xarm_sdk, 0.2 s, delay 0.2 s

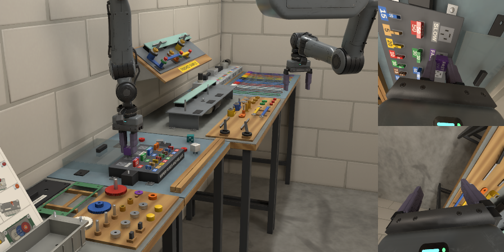R 504 -218 175, 0 0 -100, 0 100 0, 94. L 130 572 69, -1 0 -100, 51 86 -1, 27. Base. Camera -1393 677 610, 94 -20 -29, -21 -98 0
right.set_servo_cartesian([503.9, -217.9, 175.4, -180.0, 0.0, 180.0])
right.set_gripper_position(850)
left.set_servo_cartesian([130.3, 572.0, 68.9, -179.5, -0.5, 149.0])
left.set_gripper_position(242)
base.move(0.0, 0.0, 0.0)

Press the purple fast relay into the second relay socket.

right.set_servo_cartesian([503.9, -217.8, 175.4, -180.0, 0.0, 180.0])
left.set_servo_cartesian([131.3, 571.8, 60.2, -179.5, -0.5, 149.1])
left.set_gripper_position(0)
